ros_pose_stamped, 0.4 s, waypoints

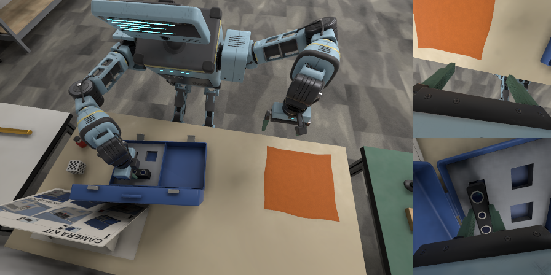R 632 -83 56, 1 0 -100, -99 -15 -1, 29. L 420 457 207, 0 0 -100, 0 -100 0, 110. Base. Camera 838 285 823, -48 -12 -87, -19 98 -3
right_pose: {position: {x: 0.6317, y: -0.0830, z: 0.0558}, orientation: {x: -0.757, y: 0.653, z: -0.002, w: 0.004}}
right_gripper: {position: 0.0293}
left_pose: {position: {x: 0.4200, y: 0.4565, z: 0.2073}, orientation: {x: 1.000, y: 0.000, z: 0.000, w: 0.001}}
left_gripper: {position: 0.1100}
base: {forward: 0.0000, left: 0.0000, turn_left: 0.000}

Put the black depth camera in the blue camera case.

right_pose: {position: {x: 0.6310, y: -0.0841, z: 0.0461}, orientation: {x: -0.757, y: 0.653, z: -0.002, w: 0.004}}
right_gripper: {position: 0.0002}
left_pose: {position: {x: 0.4199, y: 0.4565, z: 0.2074}, orientation: {x: 1.000, y: 0.000, z: 0.000, w: 0.001}}
